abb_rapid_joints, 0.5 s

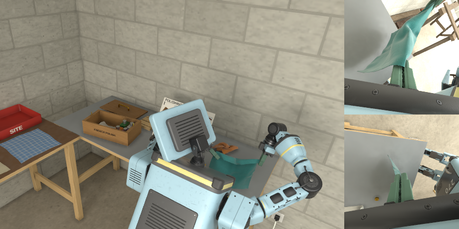R joints 145 44 -84 92 125 -111 -53, 462 -223 232, -24 14 -96, -91 -37 17, 2. L joints 111 26 -45 131 88 -83 -119, 374 -8 229, 18 -73 -66, -68 -57 45, 2. Torso joints 332. Base. Camera -804 -409 1137, 75 45 -48, 54 -84 6
T_ROB_R: MoveAbsJ [144.7,43.9,-84.4,92.4,125.2,-111.2,-52.6], vmax, fine, tool0;
T_ROB_R: g_MoveTo 1.7;
T_ROB_L: MoveAbsJ [110.7,26.4,-44.6,131.0,87.9,-83.0,-118.6], vmax, fine, tool0;
T_ROB_L: g_MoveTo 1.8;
Set_torso [332.5];
Set_base [0.0,0.0,0.0];

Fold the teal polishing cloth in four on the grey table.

T_ROB_R: MoveAbsJ [141.7,45.2,-86.5,94.8,123.6,-108.4,-53.4], vmax, fine, tool0;
T_ROB_R: g_MoveTo 2.8;
T_ROB_L: MoveAbsJ [106.2,27.5,-47.1,132.7,84.9,-81.6,-113.1], vmax, fine, tool0;
T_ROB_L: g_MoveTo 2.9;
Set_torso [333.5];
Set_base [0.1,0.0,0.0];
